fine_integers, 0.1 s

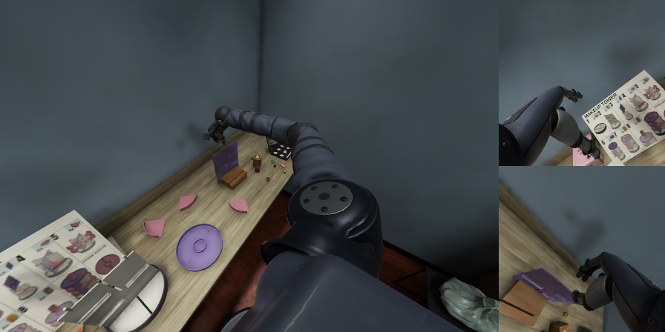R 627 -557 285, -2 -34 -94, 100 -5 0, 26, tips 15 26 124, 24 67 126, 6 67 125, -10 40 66, -21 39 60. L 529 330 442, 42 -4 -91, -90 8 -42, 96, tips 15 12 123, 24 -105 124, 6 -106 125, -10 -40 66, -21 -39 60. Base. Head -54 43. Camera 98 -68 770, 42 -59 -68, -81 -58 0
62705,-55707,28550,20934,19832,-3617,2574,1546,2632,12428,2367,6705,12569,611,6705,12513,-982,3989,6596,-2143,3877,5967,52905,32960,44176,-18937,20775,-4575,9600,1509,1228,12299,2395,-10537,12435,591,-10614,12531,-977,-4009,6628,-2116,-3858,5963,0,0,0,-9510,7512

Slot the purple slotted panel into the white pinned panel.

62732,-56080,26334,20900,19804,-3662,2560,1551,2635,12429,2365,6711,12567,608,6691,12508,-986,3982,6597,-2122,3876,5968,52896,32977,44184,-18939,20776,-4577,9600,1503,1195,12310,2356,-10552,12429,547,-10616,12531,-1044,-3991,6674,-2060,-3848,5996,1,-1,-1,-9488,7512
